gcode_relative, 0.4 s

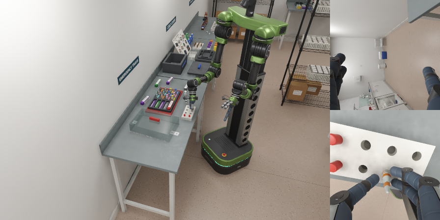R 503 -15 48, 0 0 -100, -46 -89 0, 18, tips 0 -18 145, 12 17 146, -12 17 147. L 529 431 317, 86 40 -33, -31 -11 -94, 126, tips 0 75 145, 12 -74 147, -12 -74 147. Base. Camera 1481 1421 1364, -35 -71 -61, -89 45 -2

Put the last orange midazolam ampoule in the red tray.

T1 G91 G1 X0.3 Y0.2 Z0.1 A0.0 B0.0 C0.0 S10.6
T1 M100 (thumb) 0.0 3.5 0.1
T1 M100 (index) 0.0 -4.1 0.0
T1 M100 (middle) 0.0 -5.6 0.0
